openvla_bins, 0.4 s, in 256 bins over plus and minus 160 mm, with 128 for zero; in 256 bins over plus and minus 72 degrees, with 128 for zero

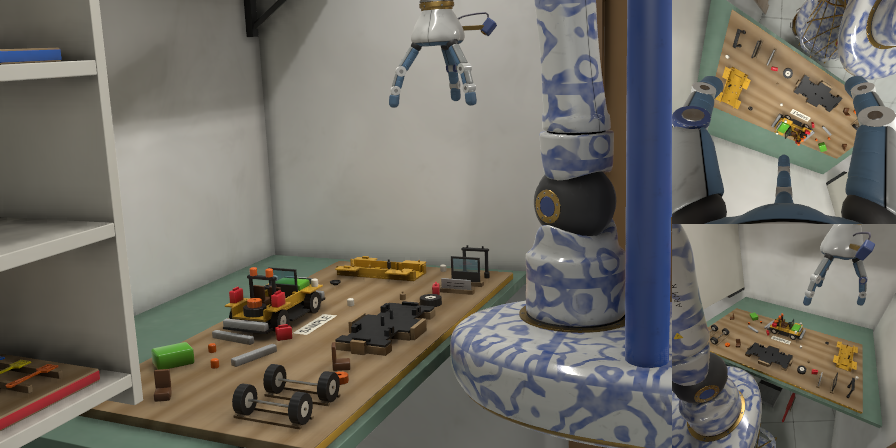R 182 -223 1494, 6 98 20, -46 20 -86, 142, tips 0 -80 147, 69 40 147, -69 40 147. Base. Camera 471, -6 -98 -20

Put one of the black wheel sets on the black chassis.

128 128 128 128 128 128 101 128 151 131 96 109 130 160 109 130 128 128 128
